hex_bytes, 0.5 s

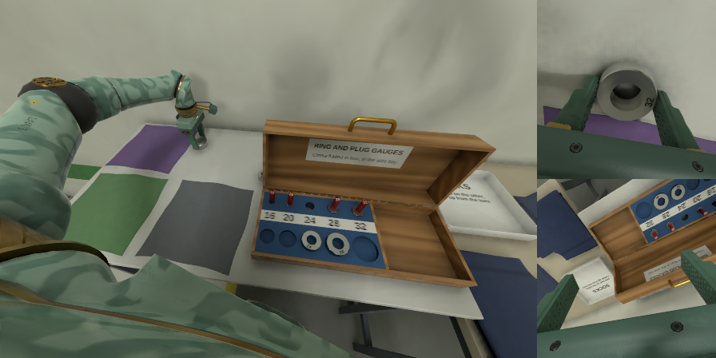R 268 -19 49, 4 99 12, -92 -1 39, 110. L -273 460 555, -1 100 0, -14 0 -99, 59. Base. Head 23 52. Camera 481, 0 78 62, 100 0 0

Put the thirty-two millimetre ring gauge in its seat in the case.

8008008008008008000008118975F37F77FF7FE8F0800800800800800
